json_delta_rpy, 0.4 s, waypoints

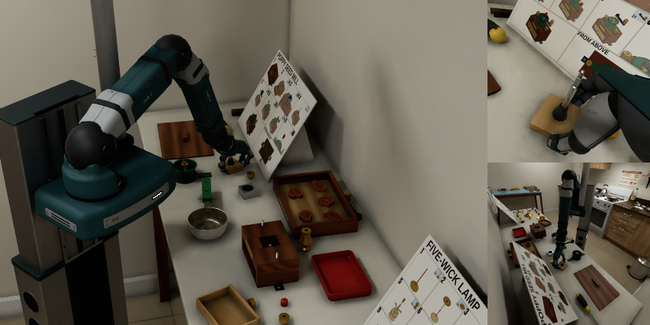R -59 627 19, -33 10 -94, 29 96 0, 55, tips 15 13 124, 21 83 125, 4 83 125. Base. Camera 1286 -911 1245, -55 66 -51, 77 64 -1

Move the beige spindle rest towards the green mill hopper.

{"arm": {"position": {"x": 0.5, "y": -0.3, "z": -0.2}, "grip": 0.65, "thumb": {"thumb_x": 0.0, "thumb_y": -5.0, "thumb_z": 0.2}, "index": {"index_x": 0.1, "index_y": 4.6, "index_z": 0.2}, "middle": {"middle_x": 0.0, "middle_y": 4.6, "middle_z": 0.3}}, "base": {"forward": 0.2, "left": 0.0, "turn_left": 0.0}}
